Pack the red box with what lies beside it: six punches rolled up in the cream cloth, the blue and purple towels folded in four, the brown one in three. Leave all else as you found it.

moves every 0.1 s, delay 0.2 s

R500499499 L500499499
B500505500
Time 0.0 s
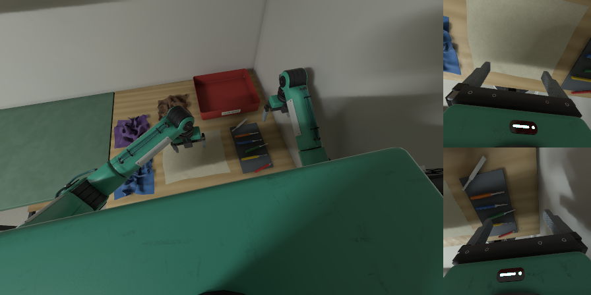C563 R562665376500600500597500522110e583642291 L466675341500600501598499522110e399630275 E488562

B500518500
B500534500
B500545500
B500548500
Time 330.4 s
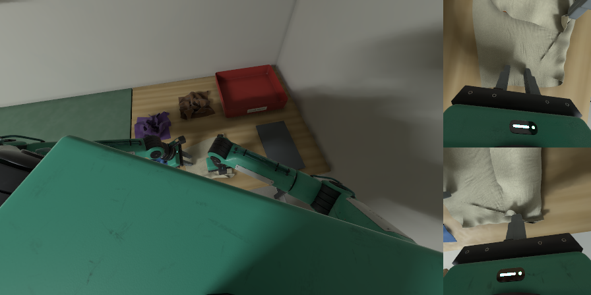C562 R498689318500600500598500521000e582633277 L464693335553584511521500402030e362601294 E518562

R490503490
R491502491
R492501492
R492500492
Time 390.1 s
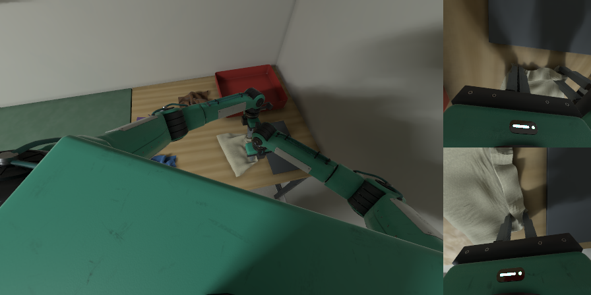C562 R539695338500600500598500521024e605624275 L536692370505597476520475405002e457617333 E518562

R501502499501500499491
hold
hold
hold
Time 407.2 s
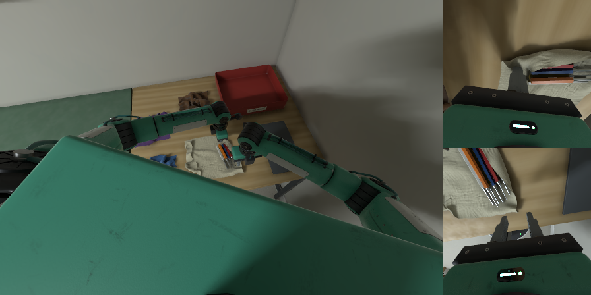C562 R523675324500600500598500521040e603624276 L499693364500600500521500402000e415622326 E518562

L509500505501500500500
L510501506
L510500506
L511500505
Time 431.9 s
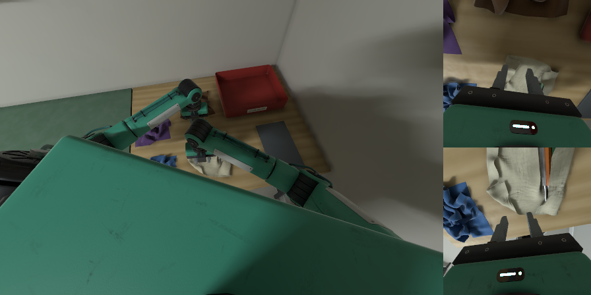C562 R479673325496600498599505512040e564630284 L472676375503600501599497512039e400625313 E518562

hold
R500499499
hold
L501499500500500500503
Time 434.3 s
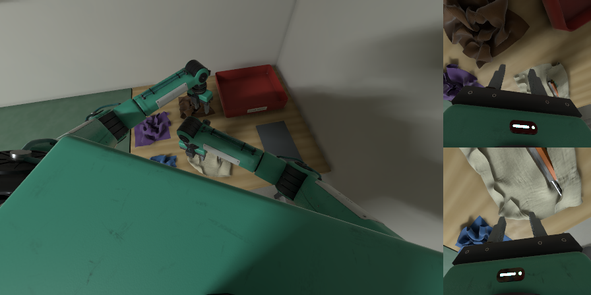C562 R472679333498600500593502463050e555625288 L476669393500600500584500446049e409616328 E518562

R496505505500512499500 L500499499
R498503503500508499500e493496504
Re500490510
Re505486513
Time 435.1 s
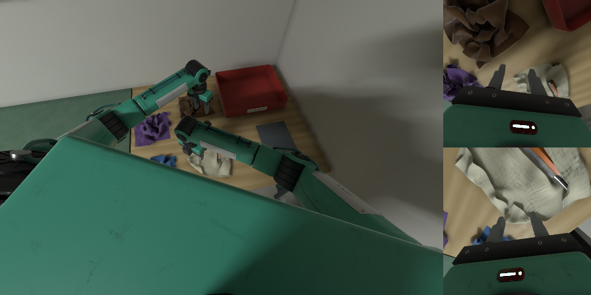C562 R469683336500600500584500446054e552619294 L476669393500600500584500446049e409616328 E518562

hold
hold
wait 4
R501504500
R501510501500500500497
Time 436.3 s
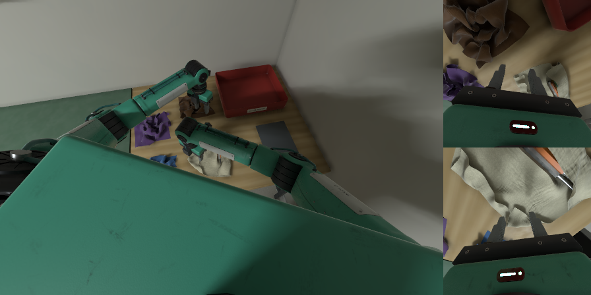C562 R469687337501600499582499443051e550620293 L476669393500600500584500446049e409616328 E518562

R500499500e501486511
R501504500
R501508500
R501507500
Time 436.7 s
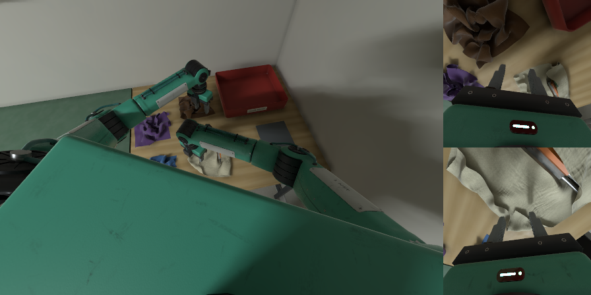C562 R469690338501600500582499443051e551615297 L476669393500600500584500446049e409616328 E518562

hold
hold
hold
hold
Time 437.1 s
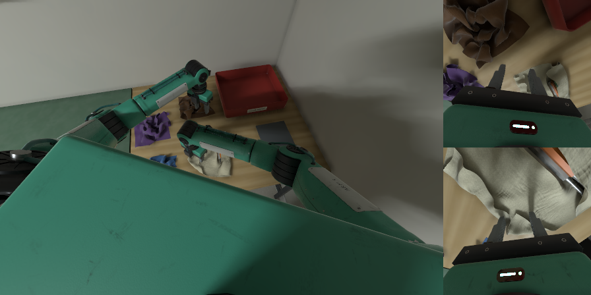C562 R470692338501600500582499443051e550615297 L476669393500600500584500446049e409616328 E518562

Re499490508
Re500481514
Re499477516
Re498480513
R500500499
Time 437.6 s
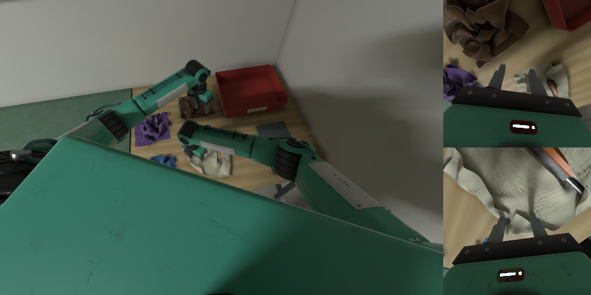C562 R470693338501600500582499443051e550612300 L476669393500600500584500446049e409616328 E518562

R500501499
R501502498
R501502499
R501503499
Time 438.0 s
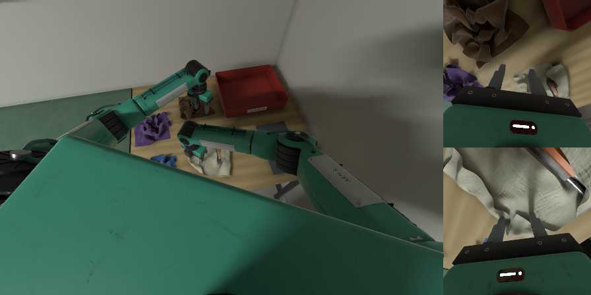C562 R470693338501600500582499443051e550607303 L476670393500600500584500446049e409616328 E518562

R500503499
R500502499
R501502499
R501499499
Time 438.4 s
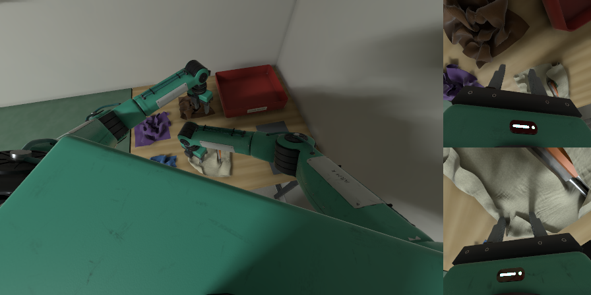C562 R470695338501600499582499443051e549608302 L476669393500600500584500446049e409616328 E518562

hold
hold
hold
hold
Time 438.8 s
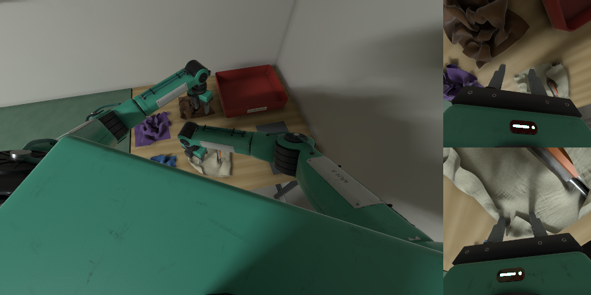C562 R470695338500600500582499443051e549608302 L476669393500600500584500446049e409616328 E518562

hold
R501499498
R501498498500500500491
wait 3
R500499499500500500490
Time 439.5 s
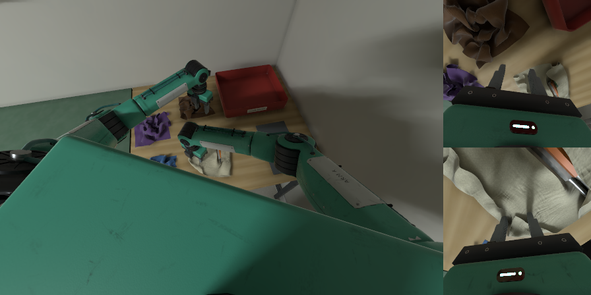C562 R470695338501600499582499443042e549608302 L476669393500600500584500446049e409616328 E518562

R500499499500500500490
hold
hold
R501499499501500500493
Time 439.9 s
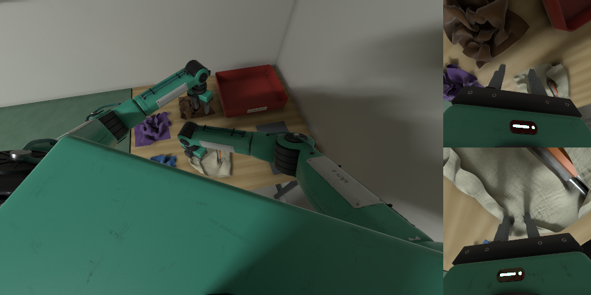C562 R469695338501600499582499443032e549608302 L476669393500600500584500446049e409616328 E518562

hold
R501499499500500500500
hold
R500499499500500500492
hold
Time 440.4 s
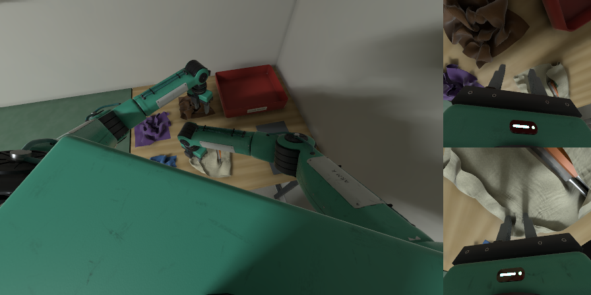C562 R470695338501600500582499443025e549608302 L476669393500600500584500446049e409616328 E518562

hold
hold
R501498498500500500492
hold
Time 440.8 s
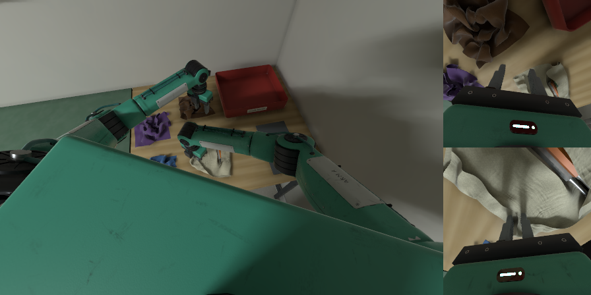C562 R469695338501600500582499443017e549608302 L476669393500600500584500446049e409616328 E518562

R501499499
hold
R500499499500500500495
hold
hold
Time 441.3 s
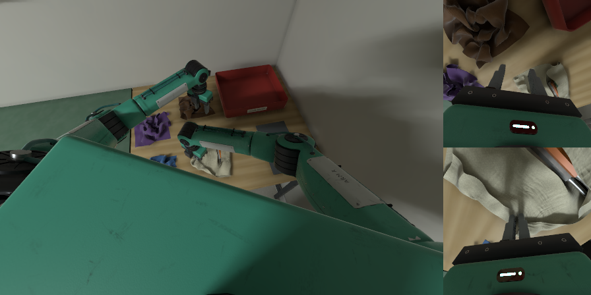C562 R470695338501600500582499443007e549608302 L476669393500600500584500446049e409616328 E518562

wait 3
R501496498500499500500
R500493498500497501500
R500491497500495501500
R499489495501495500500
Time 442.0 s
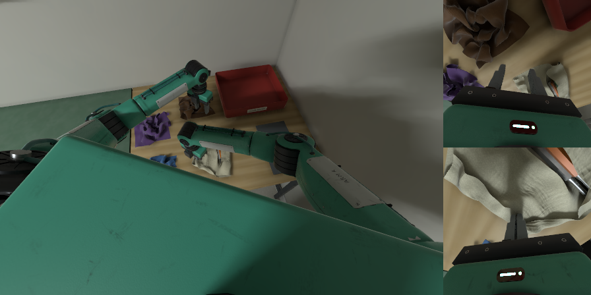C562 R469694338501600499582499443002e549608302 L476669393500600500584500446049e409616328 E518562

R497488494501494500500
R496489492500493500500
R495490491500493500500
R494491490500493500500
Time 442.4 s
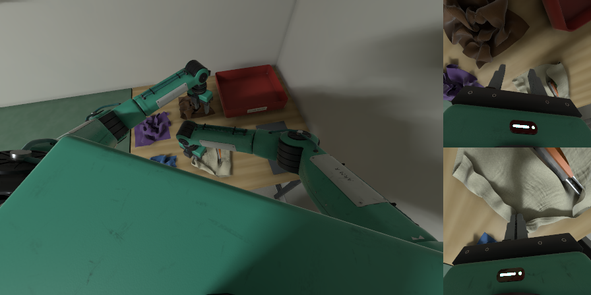C562 R469690337500600500586500450002e551606304 L476669393500600500584500446049e409616328 E518562

R493493489500493500500
R492495489500493500500
R493497490500493500500
R494498490500494500500
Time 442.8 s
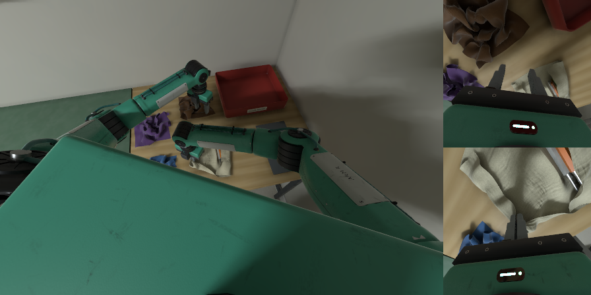C562 R466687333500600500591500459002e551605304 L476669393500600500584500446049e409616328 E518562

R495498491500495501500
R496499493500496501500e497497501
Re497497501
R500499498
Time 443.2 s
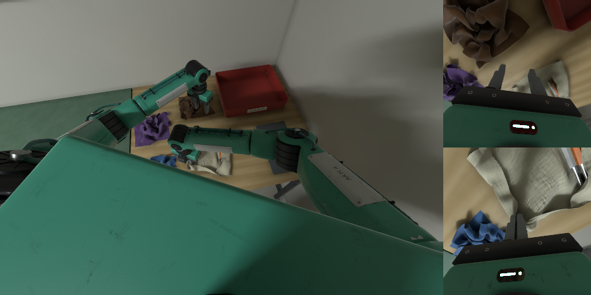C562 R463686329500600500595500467002e549605304 L476669393500600500584500446049e409616328 E518562

hold
hold
hold
R500499499502497500500 L500499495500502500500
R500500499503494500500 L498499492500505500500
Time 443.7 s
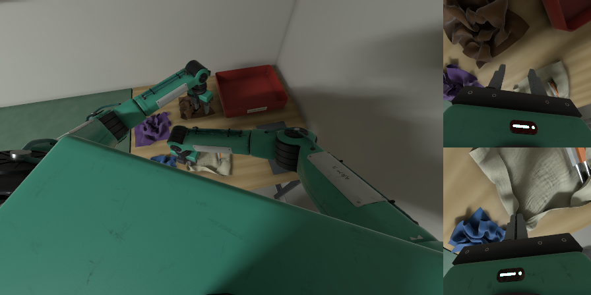C562 R462686328499600500595501469002e549604304 L476670393500600500584500446049e409616328 E518562

R500501498504492500500 L497499489500508500500
R500501498505491499500 L497499487500509500500
R501501498506489499500 L496500485500510500500
R501501498506488500500 L496501484500511500500
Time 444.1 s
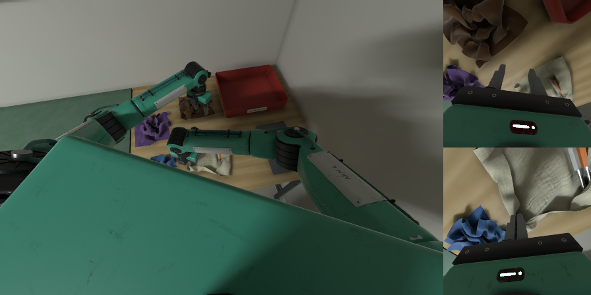C562 R462687328499600504597502476002e549604305 L476670390500600500580500440049e407616327 E518562

R501501499506488500500 L496503483500512500500
R500502499506488500500e503503499 L496504483500512500500
R500502498507487499500e504508496 L496504482500513500500
R500502498507487499500 L495505482500513500500
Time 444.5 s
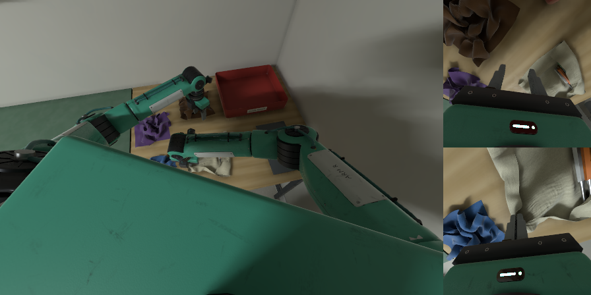C562 R462688328499599512600502493002e550603305 L474671384500600500570500428049e402616324 E518562

R500501498506489500500 L495506482500513500500
R500501498505490500500 L495508482500514500500
R501501499504492500500 L496509484500513500500
R501500499503493500500e503504498 L496509485500513500497
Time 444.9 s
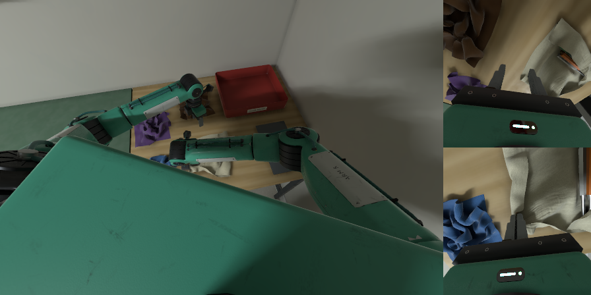C562 R462689328496598521599501511002e552604305 L472673377500600500555500416049e396615321 E518562

R501499499502496500500 L496508485500512500500
L497508486500511500500
R500499499 L497508488500510500500
L498507490500509500500
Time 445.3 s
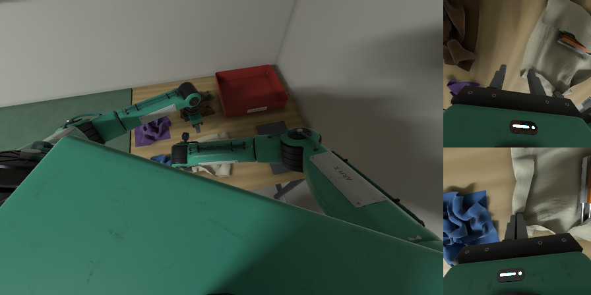C562 R462689328494597525598501521002e553605305 L470677371500600500538500407046e392615319 E518562

L498506491500508500500
L499505493500507500500
L499503495
hold
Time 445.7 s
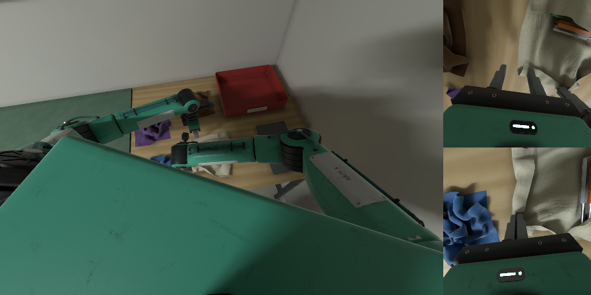C562 R462689328494597525598500521002e553605305 L468681367500600500524500403046e390615317 E518562

hold
hold
L502501495
L503504491
L503507488
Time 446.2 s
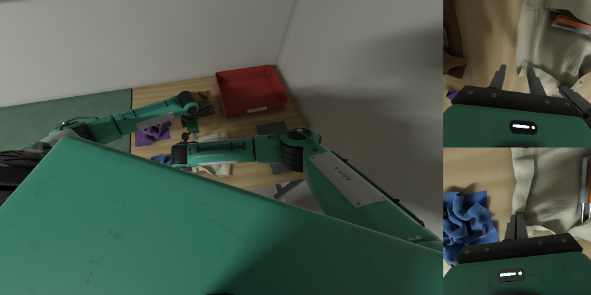C562 R462689328494597525598500521002e553605305 L468682366500600500521500402046e390615316 E518562

L502509487500500500497
L502512487
L502514488
L502512492
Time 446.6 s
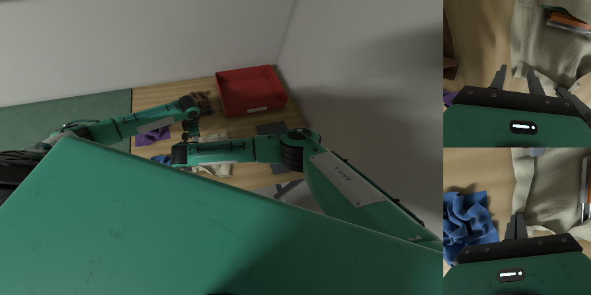C562 R462689328494597525598500521002e553605305 L469685362501600500521500402043e389616315 E518562

L501509495
L500505497
hold
hold
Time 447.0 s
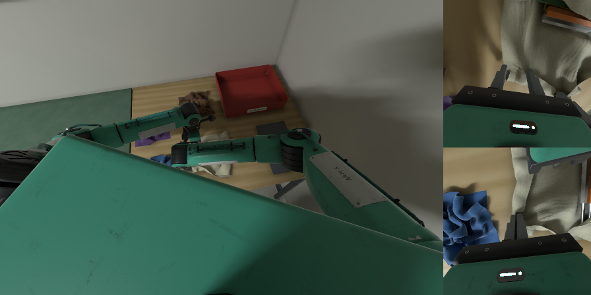C562 R462689328494597525598500521002e553605305 L470691358501600500521500402043e390618313 E518562

hold
L501500499
L501501499
L500502499
L500503499
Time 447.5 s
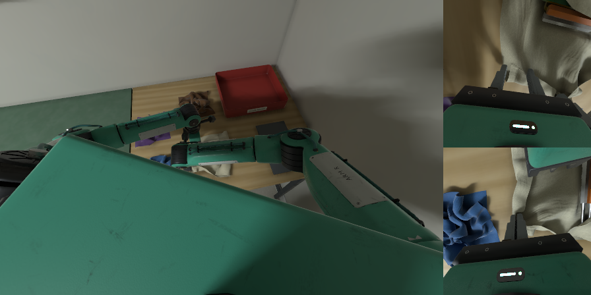C562 R462689328494597525598500521002e553605305 L469691358501600500521500402043e390618313 E518562

L500503498
L501502498
L501502499
L501502499
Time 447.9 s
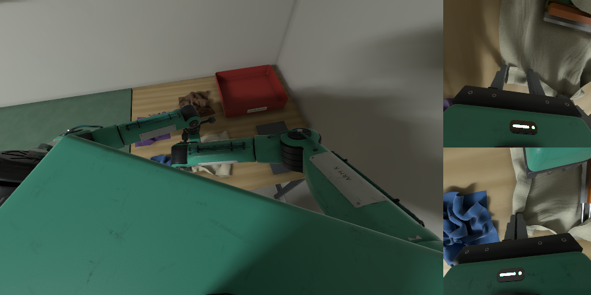C562 R462689328494597525598500521002e553605305 L469693358501600500521500402043e390619312 E518562

L500502499
L500503499501500500497
L500499499500500500496
hold
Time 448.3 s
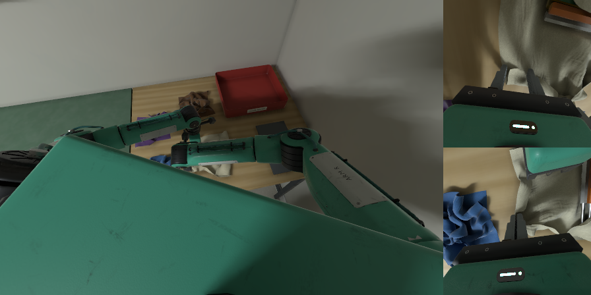C562 R462689328494597525598500521002e553605305 L469694358501600500521500402043e390619312 E518562

hold
L501499499
hold
hold
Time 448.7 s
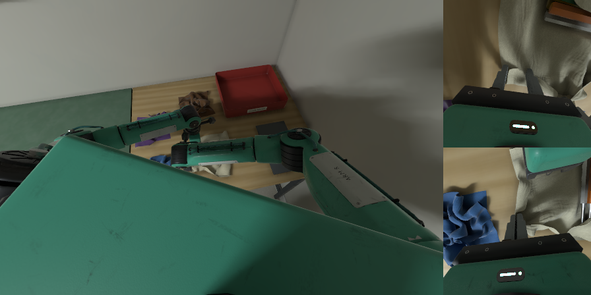C562 R462689328494597525598500521002e553605305 L469694358501600499521499402039e390619312 E518562

L501499499501500500503
L501499499501500500496
hold
hold
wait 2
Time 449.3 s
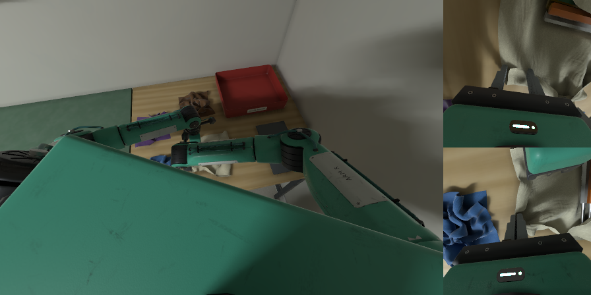C562 R462689328494597525598500521002e553605305 L470694358501600500521500402042e390619312 E518562

hold
L500499499500500501493
hold
L500499499500500500493
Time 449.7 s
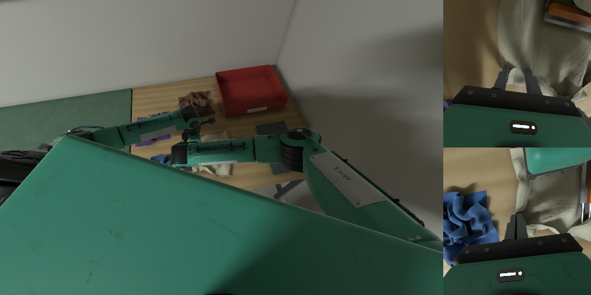C562 R462689328494597525598500521002e553605305 L469694358501600500521500402035e390619312 E518562

hold
L501499499500500500492
L501499499
hold
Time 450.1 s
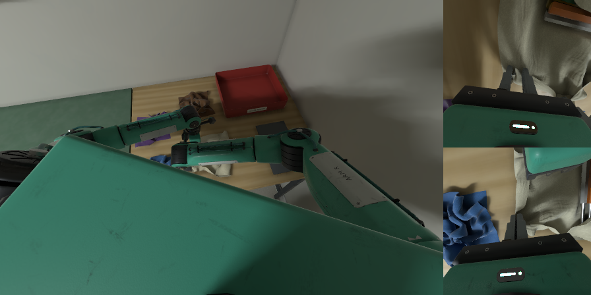C562 R462689328494597525598500521002e553605305 L469694358500600500521500402021e390619312 E518562

hold
L500499499501500500495
hold
L501499499500500500495
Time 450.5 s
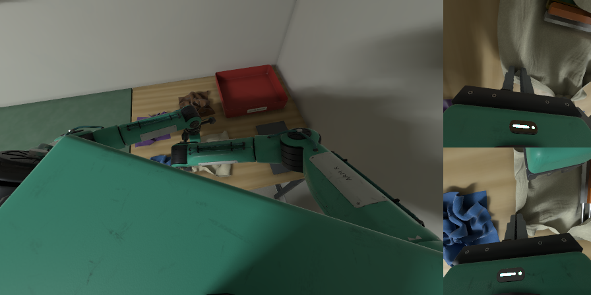C562 R462689328494597525598500521002e553605305 L469694358500600500521500402006e391619312 E518562

hold
hold
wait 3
R501495499 L498495499
R501490498499500500500 L495491499499500500500
